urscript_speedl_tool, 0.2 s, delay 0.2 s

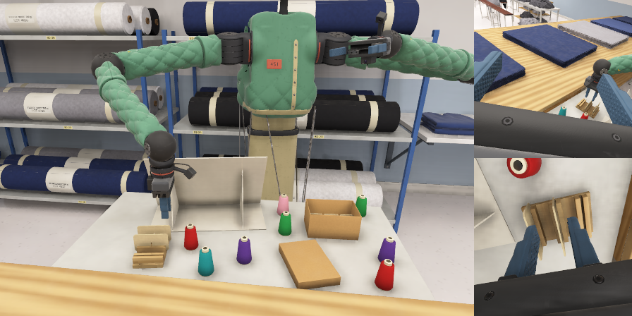R -214 498 858, 0 100 0, 5 0 -100, 34. L 326 41 962, -75 7 -66, -65 10 75, 110. Base. Camera 653, 0 36 93, 100 0 0

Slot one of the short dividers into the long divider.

speedl(in_tool([-0.087, 0.001, 0.123, 0.00, 0.00, 0.00]), a=5) # right
rq_move(177) # right
speedl(in_tool([0.000, 0.002, 0.004, 0.00, 0.00, 0.00]), a=5) # left
rq_move(0) # left
set_base([0.000, 0.000, 0.00])
